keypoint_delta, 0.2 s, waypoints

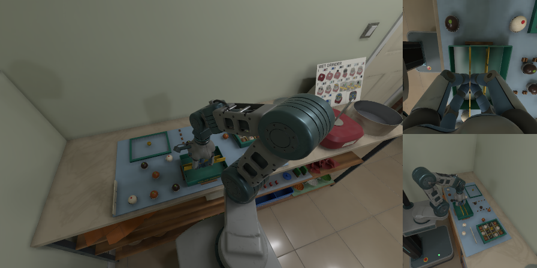R -5 610 394, -4 100 -1, 45 3 89, 3, tips 0 -11 156, 11 0 157, 0 11 156, -11 0 157. Base. Camera 704, 0 73 69, 100 0 0

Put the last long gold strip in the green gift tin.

R501506500503500502498499495t500517489i472499481m500474482r527499481 B500500500
